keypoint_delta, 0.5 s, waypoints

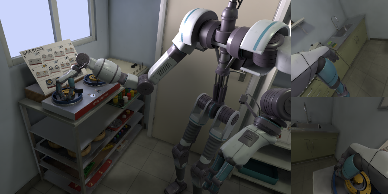R -437 633 1033, 11 93 -36, -90 -6 -43, 4, tips 22 45 154, 29 69 154, 6 68 154. L 268 463 377, 0 100 0, 82 0 58, 119, tips 22 14 152, 30 -130 154, 6 -130 154. Base. Camera 755, 4 50 86, 100 -7 0

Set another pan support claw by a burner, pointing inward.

R500501500512501506487499494t500494499i500508500m500509500 L500500500 B500500500
